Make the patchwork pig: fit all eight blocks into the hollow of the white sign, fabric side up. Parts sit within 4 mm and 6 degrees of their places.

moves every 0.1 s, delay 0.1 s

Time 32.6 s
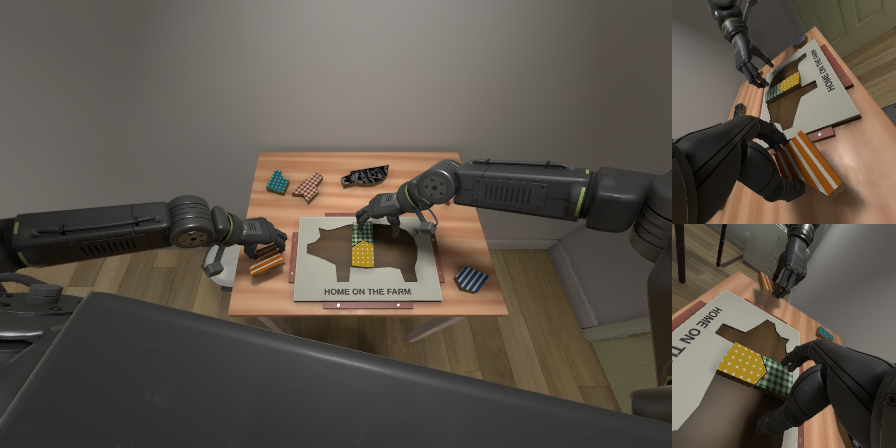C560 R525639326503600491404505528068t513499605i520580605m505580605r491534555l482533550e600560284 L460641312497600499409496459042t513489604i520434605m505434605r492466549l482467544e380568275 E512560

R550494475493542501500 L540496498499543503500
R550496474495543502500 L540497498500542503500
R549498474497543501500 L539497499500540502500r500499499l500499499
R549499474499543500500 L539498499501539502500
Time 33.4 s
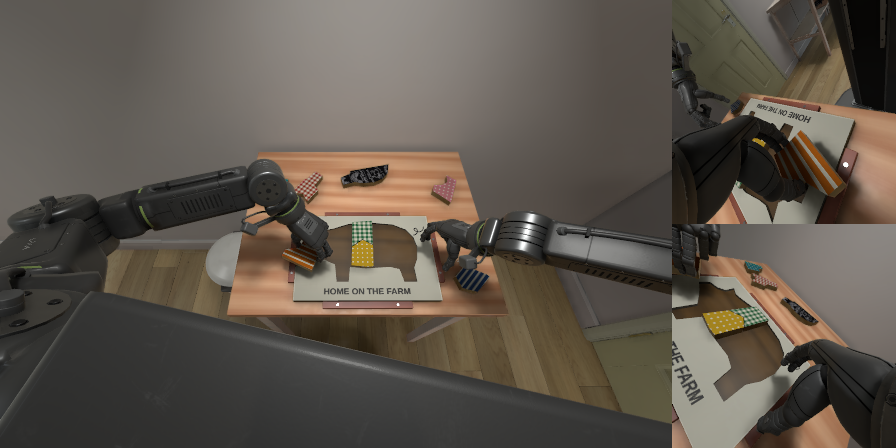C560 R558637309488598486470510595068t513499605i520580605m505580605r491534555l482533550e623558252 L486639312491600504414490550042t513489604i520434605m505434605r492464547l482465543e403586297 E512560

R546510476506540491500 L537499500500532500500e550487539
R542515478506537489500 L537499500500531500500e551483536
R534518482505530490500 L537499500500529499500e553481533
R524518487503523492500 L536499500499528499500e554480529
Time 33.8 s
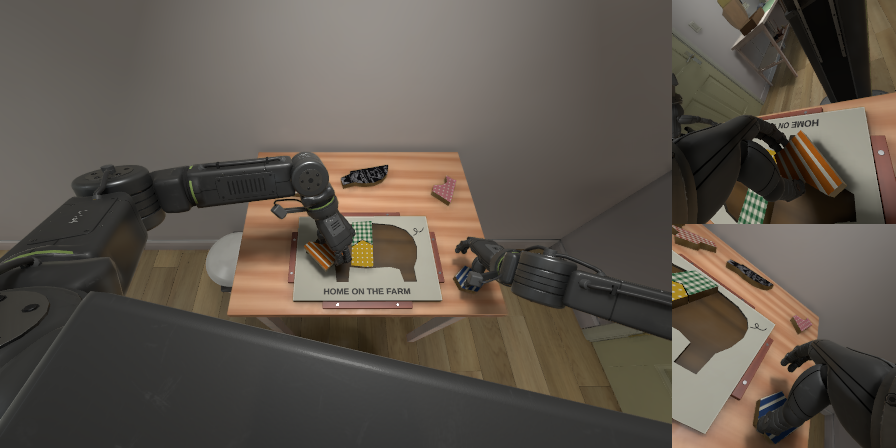C560 R571640303491599495510506599068t513499605i520580605m505580605r491534555l482533550e626561238 L497639312492600506435490575042t513489604i520434605m505434605r492464547l482465543e419583309 E512560

R514513492502514494500 L536499500499527499500e556479525
R506508495 L536499500498526499500e558479521
L536500500498524500500e559482515
L537500501498523500500e560484510
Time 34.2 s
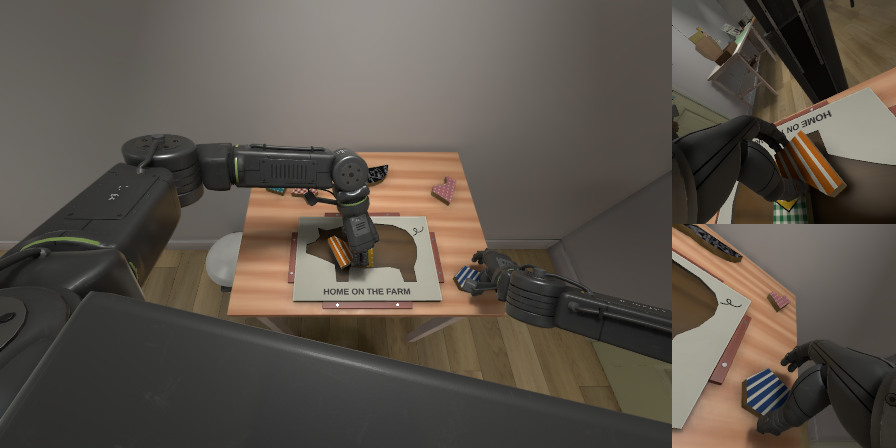C560 R579645299499600500534500594068t513499605i520580605m505580605r491534555l482533550e625564237 L510640312496600507465492593042t513489604i520434605m505434605r492464547l482465543e437576318 E512560

L537500501497522499500e561486505
L536500501497521499500e560488500
L535501500496519499500e558490495
L532503499496516500500e557490492
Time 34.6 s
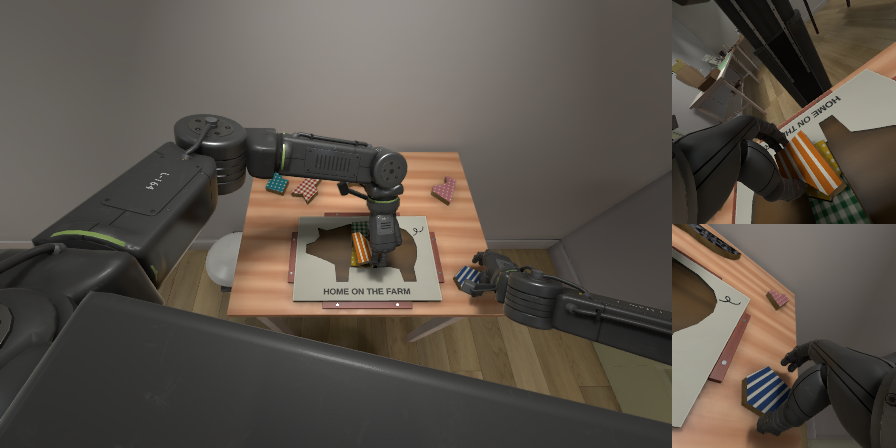C560 R579646299500600500535500594068t513499605i520580605m505580605r491534555l482533550e625565238 L522640313497600504490496599042t513489604i520434605m505434605r492464547l482465543e456571320 E512560

L526506500497513500500e549493490
L519509500498509500500e538496489
L511508500e525499492
hold
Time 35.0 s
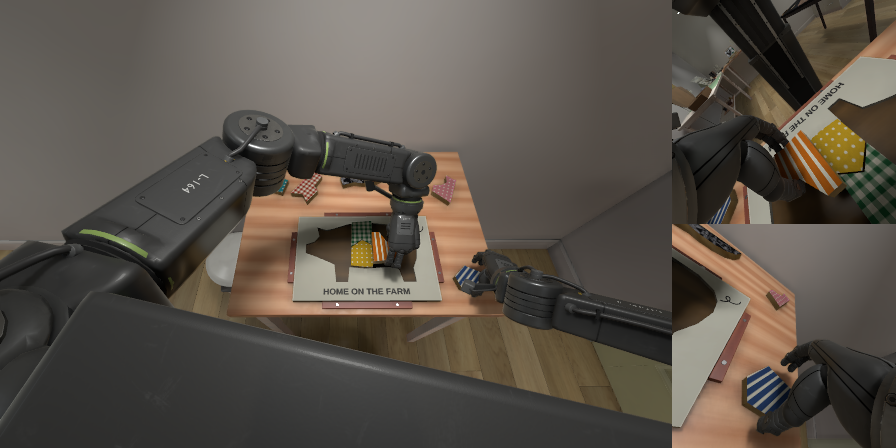C560 R579646299500600500535500594068t513499605i520580605m505580605r491534555l482533550e625565238 L531642313497600500505500600042t513489604i520434605m505434605r492464547l482465543e472569317 E512560

L501501499500501499500
hold
L499499499
hold
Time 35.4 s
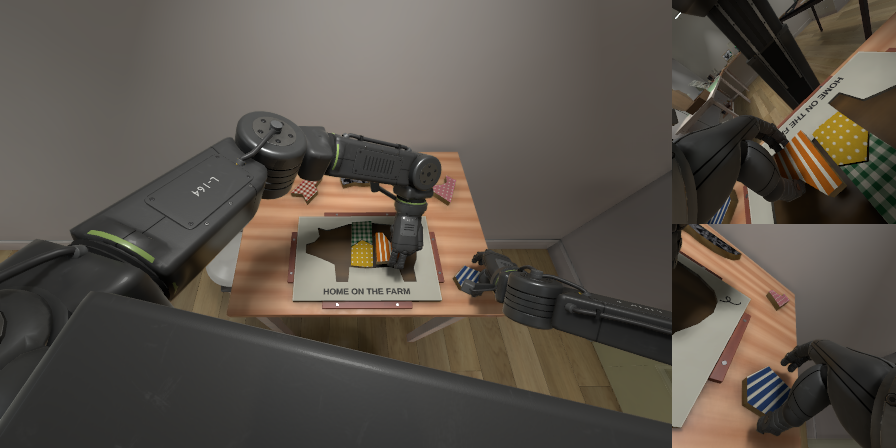C560 R579645299500600500535500594068t513499605i520580605m505580605r491534555l482533550e625565238 L533643313498600500508500600042t513489604i520434605m505434605r492464547l482465543e475569316 E512560

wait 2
R498499500 L498500499
L497500499
hold
R498499499
hold
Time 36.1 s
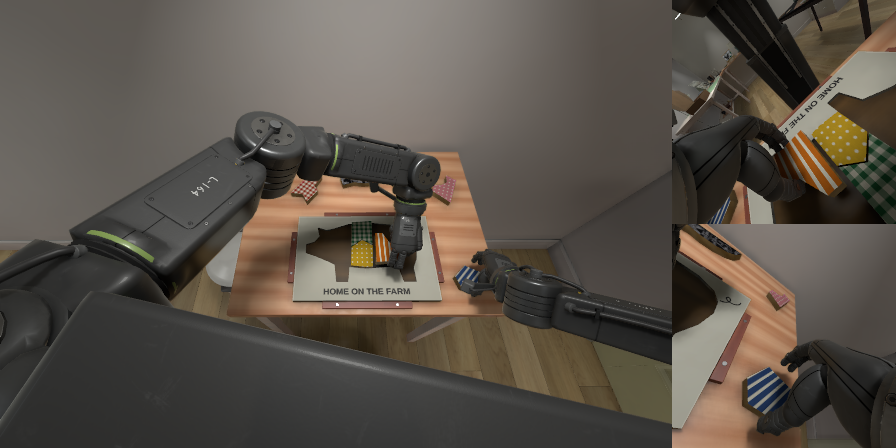C560 R579645299500600500535500594068t513499605i520580605m505580605r491534555l482533550e625565238 L533643313498600500508500600042t513489604i520434605m505434605r492464547l482465543e474569316 E512560

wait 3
R499501500 L498501499
R499503500500501500500 L497503498501501501500
R499505500 L497506498
R499506500 L498506499
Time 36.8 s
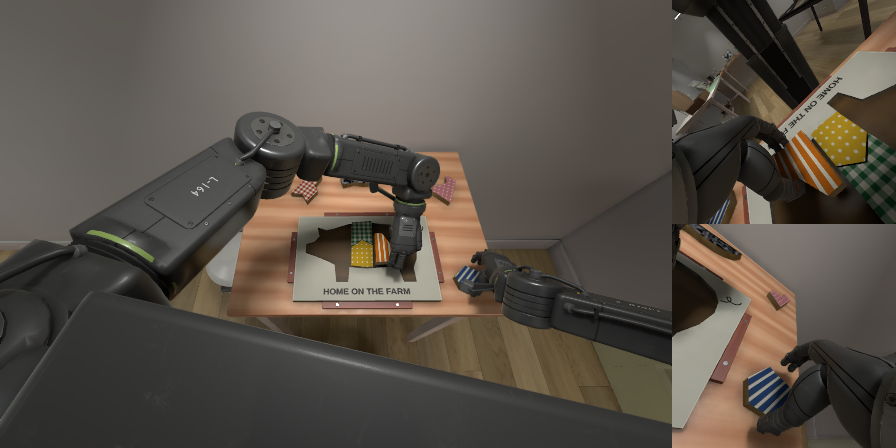C560 R579646299500600500535500594068t513499605i520580605m505580605r491534555l482533550e625565238 L532644313498600500508500600042t513489604i520434605m505434605r492464547l482465543e474569316 E512560

R499507500 L499507500
R499507500 L498507500
R499507499 L498507500
R498506499 L498506500
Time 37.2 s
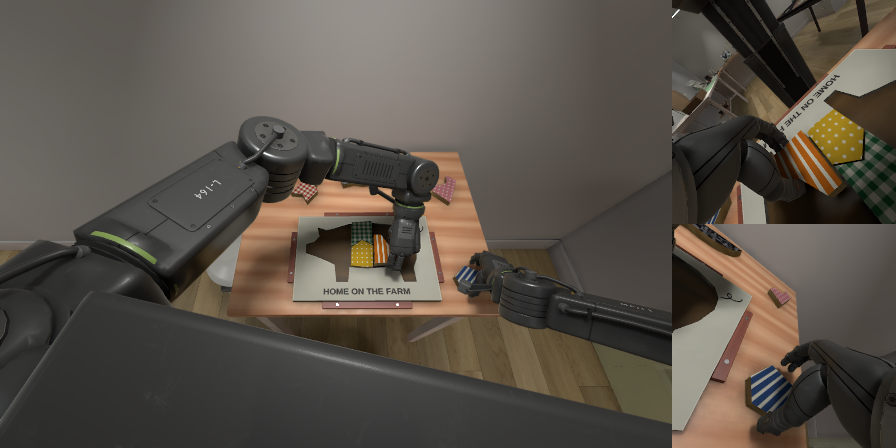C560 R579648299500600500536500593068t513499605i520580605m505580605r491534555l482533550e624566239 L532646313497600501509500600042t513489604i520434605m505434605r492464547l482465543e475571316 E512560

R498506499 L499506500
R499506499 L498506499
R499505499 L498505498
L498504497
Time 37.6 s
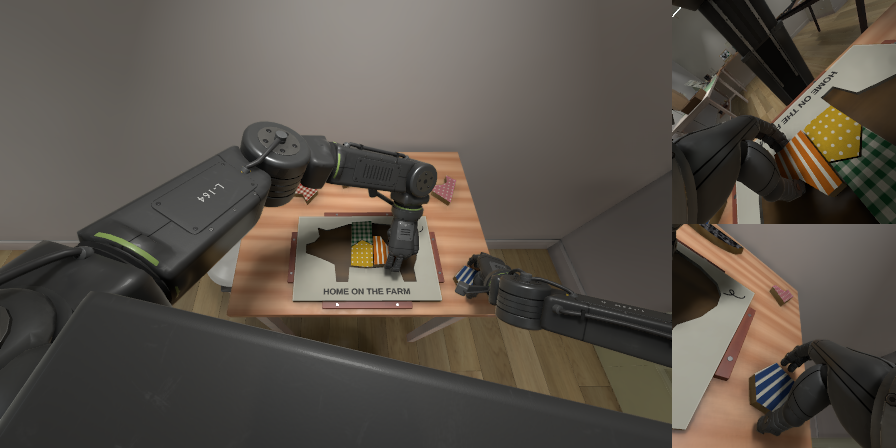C560 R579650299500600500536500593068t513499605i520580605m505580605r491534555l482533550e624567240 L532648313497600501509500600042t513489604i520434605m505434605r492464547l482465543e476572315 E512560

R499502500
hold
hold
R499499499 Lt502483497
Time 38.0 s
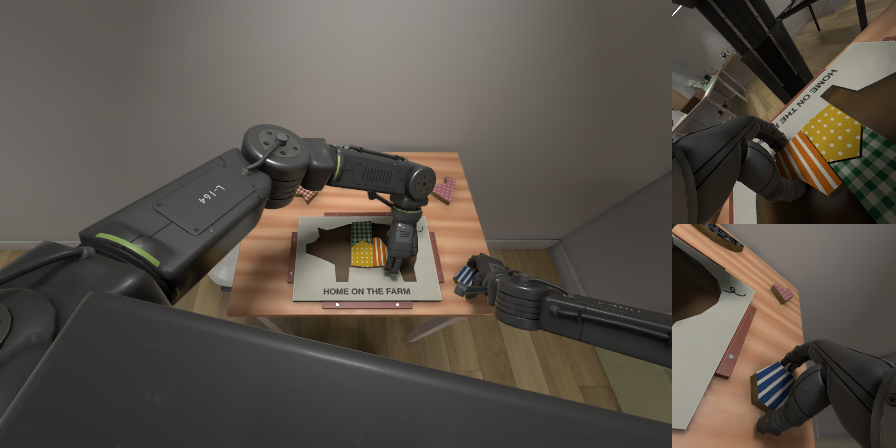C560 R579652299500600500536500593068t513499605i520580605m505580605r491534555l482533550e624568240 L532649313497600501509500600042t513489604i520434605m505434605r492464547l482465543e476573315 E512560

hold
Ri500499500 Lt502484498m499508499
Rt500505500i500495500m501495500 Lt501492500i500504500m500504500
R499499499500499500500 Lt499500500i500499500m500499500
Ri500495500 Lt499501500
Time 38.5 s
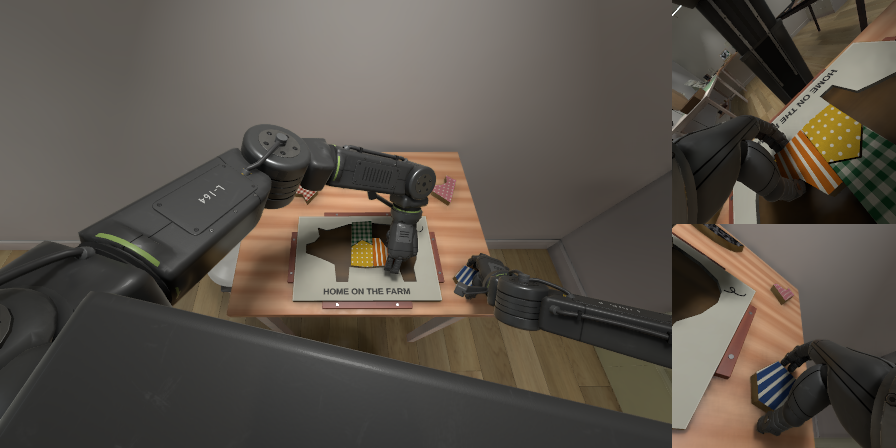C560 R579652299500600500536500593066t513499605i520578605m505579605r491534555l482533550e624568240 L532649313497600501509500600043t513489605i520434605m505435605r492464547l482465543e476573315 E512560

Rt500504500i500495500m500495500 Lt500501500i500498500m500498500
Rt500504500i500495500m500495500 Lt500502500i500498500m500498500
Rt500504500i500495500m500495500 Lt500503500i500497500m500496500
Rt500504500i500495500m500495500 Lt500508500i500492500m500489500r500501503l500502502
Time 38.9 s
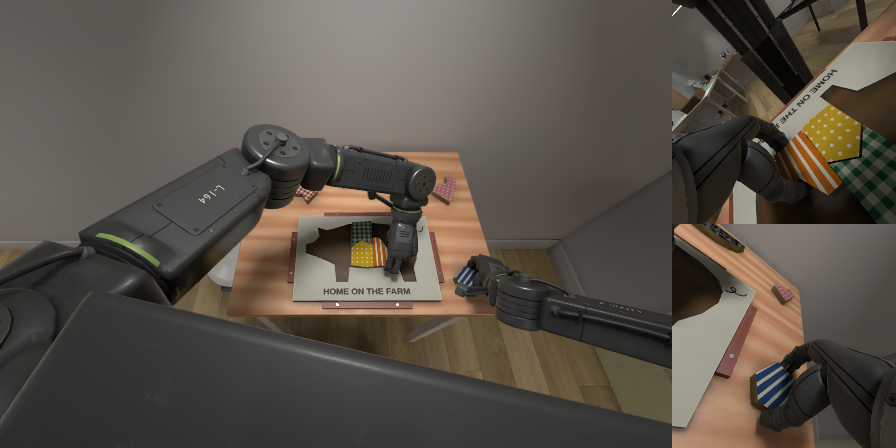C560 R579652299500600500535500594054t513505605i520572605m506572605r491534555l482533550e624568240 L532649313497600501509500600047t513491605i520432605m505433605r492464547l482465543e476573315 E512560

Rt500499500i500501500m500495500 Lt500509500i500490500m500485500l500502504
Rt500502500i500499500m500499500 Lm500485500r500503504l500501503
Rt500509500i500497500m500498499r500500499l501500499 Lm500489499r500501505l500499504
Rt501516499i499493500m500496499r500500497l501500498 Ll501500504
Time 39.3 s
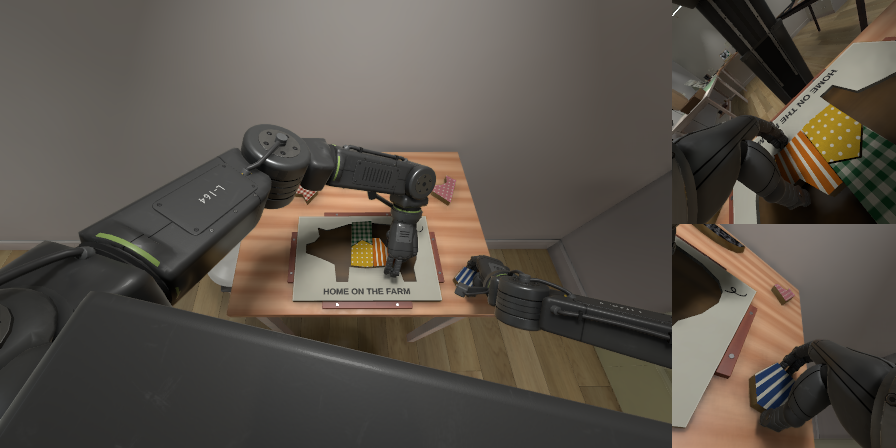C560 R579652299500600500535500594053t513504605i520571605m506569606r491534555l482533550e624568240 L532649313497600501509500600067t513500605i520422605m505419605r492466550l482467546e476573315 E512560

Rt501517499i499492500m500493499 Lm500501500
Ri499491499m499492498l501500498 L499496499m500505501r500500502
Rm499491498r500500498l501500498 L498490499m500506501
Rr500500498 L497482500500498500500
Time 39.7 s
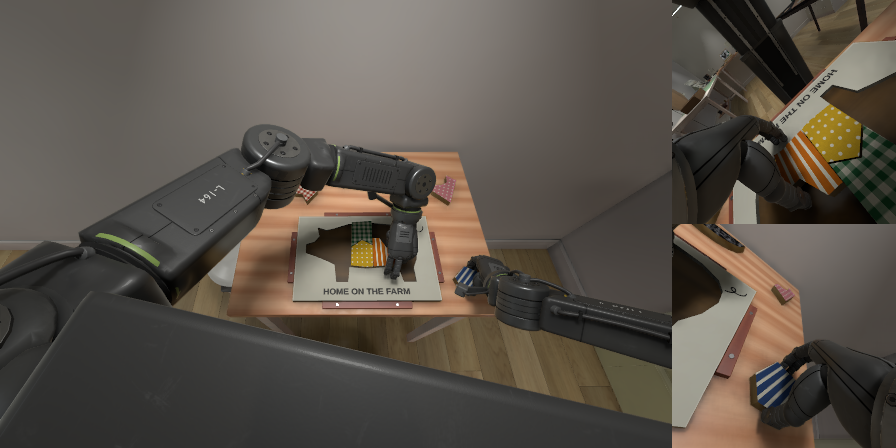C560 R579652299500600500535500594050t513507605i520570606m506569605r491534553l482533548e624568240 L532649313497600501509500600070t513501605i520421605m505416605r492466554l482467549e476573315 E512560

Rt501516499m500492499r500500498l500500498 L496474501501495500500
L493475504503490499500m500501500e481476513
Rm500493499r500500498l500500498 L489482507505483500500e476476514
L484490510506474500500
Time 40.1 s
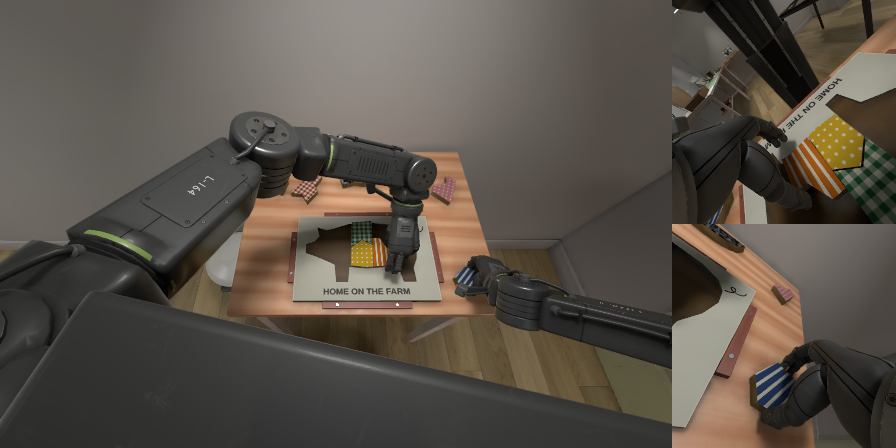C560 R579652299500600500535500594050t513507605i519570605m505569605r492534551l482533546e624568240 L531643313497600502504498600068t513501605i520421605m505420605r492467555l482467550e472568318 E512560

L480494513508466501500
Rr500501498l500501499 L477495516508461502500
L476496517508459503500
R499496500 L476496518508458503500
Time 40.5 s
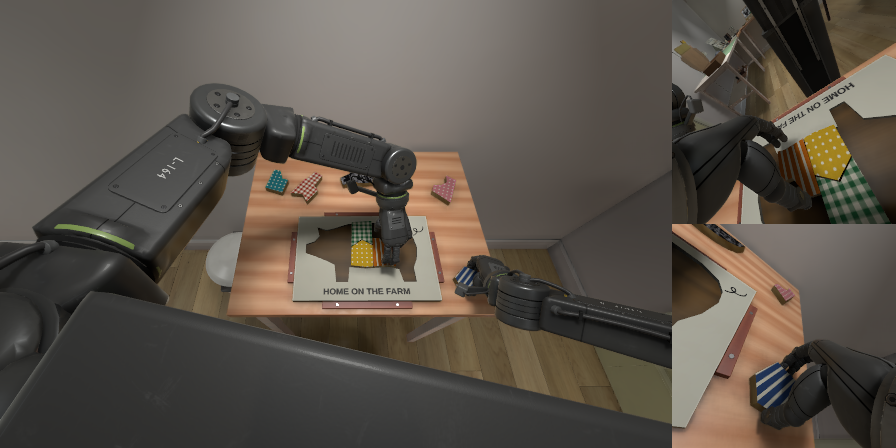C560 R579651299500600500535500594050t513507605i519570605m505569605r492534549l482533544e624568240 L525640317494599509472490595068t513501605i520421605m505420605r492467555l482467550e460562322 E512560

R499490499 L476497518507458504500
R496482500 L476497518506457504500e470478503
R492474502500498500500 L475497518505457504500e475476502
R480472507500495500500 L475497519504457504500e479475501
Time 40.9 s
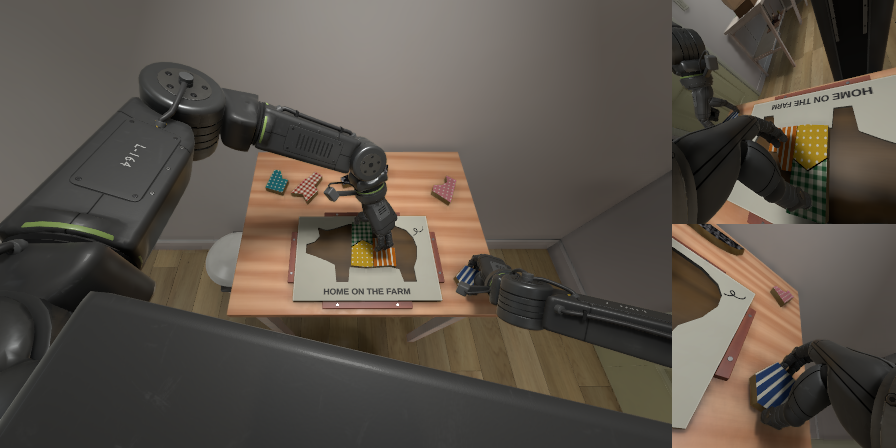C560 R579650299500600500535500594050t513507605i519570605m505569605r492534548l482534544e624567239 L519640323486598512437481575068t513501605i520421605m505420605r492467555l482467550e448556324 E512560

R467475512500491500500 L475498519503458505500e482477500
R450482518500486500500t500517499r500501499l500501499e488506538 L476498520502458505500e480486499
R437489523500482500500e480511552 L476498520501458504500e477493497
R427494526500479500500e472515560 L475498520501457503500e474500496
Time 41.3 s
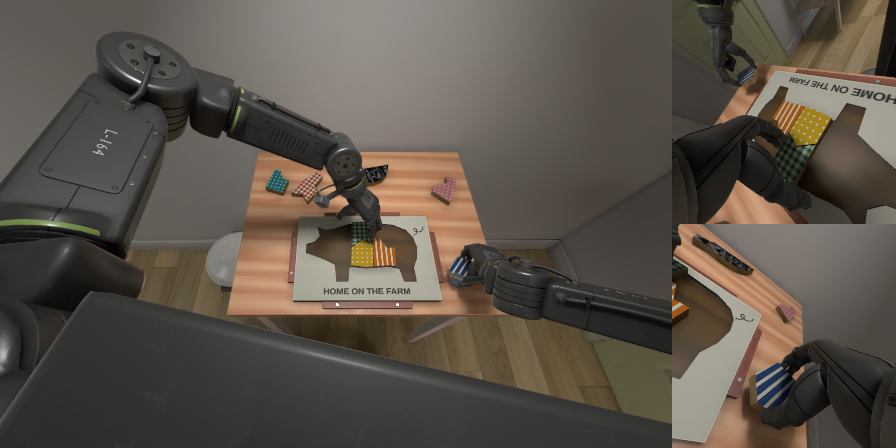C560 R572642302500600500529500596050t513507605i519570605m505569605r492534548l482534544e623566244 L511639329476597508411475537068t513501605i520421605m505420605r492467555l482467550e441549324 E512560

R422498527500477500500e465515563 L475499520501457503500e475501496
R420498528500477500500e459515562 L475499520501457503500e474505495
R419499528500477500500e454512560 L475498520500457502500
R420498528500477500500e450509556 L474499520500457501500
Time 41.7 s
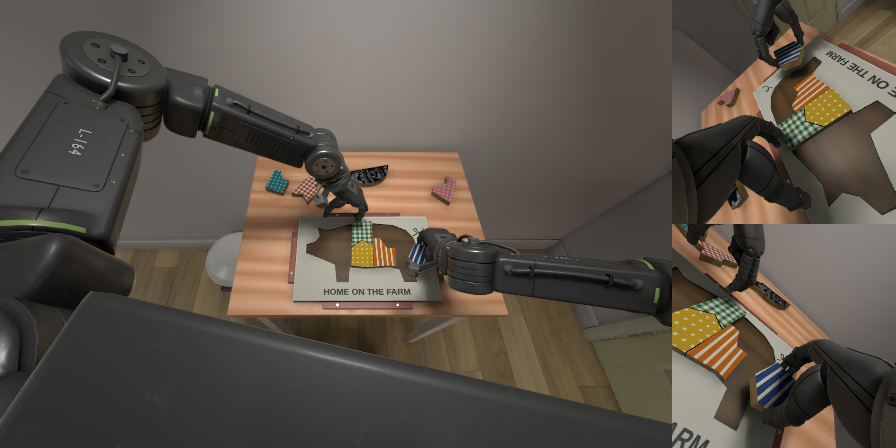C561 R550641310500600500507500600050t512507605i519570605m505569605r492535547l482535543e614571264 L503639335471596496405471493068t513501605i520421605m505420605r492467555l482467550e433549323 E512560

R420499528501476501500e447506551 L474499520500457501500
R422500527501477501500e446503546 L474499519500457500500
R426501526501478501500 L474499519501457500500
R437504522501482501500 L474500519501457500500
